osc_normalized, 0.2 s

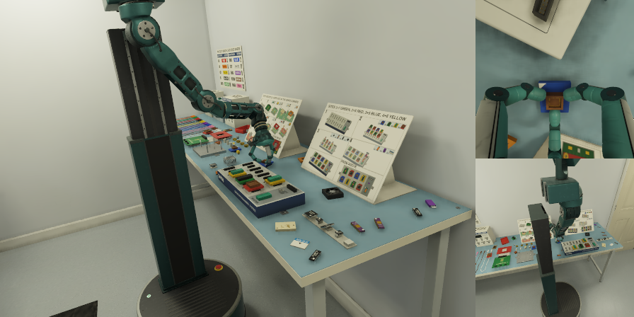R 118 434 14, 0 0 -100, -99 15 0, 31, tips 0 -24 137, 21 12 137, -20 12 136. Base. Camera 1310 -232 509, -87 38 -32, 44 89 -11

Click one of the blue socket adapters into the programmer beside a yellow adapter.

[0.000, 0.000, 0.000, 0.000, 0.000, 0.000, 0.66, 0.000, 0.006, -0.008, -0.004, -0.004, -0.007, 0.011, -0.006, -0.008, 0.000, 0.000, 0.000]
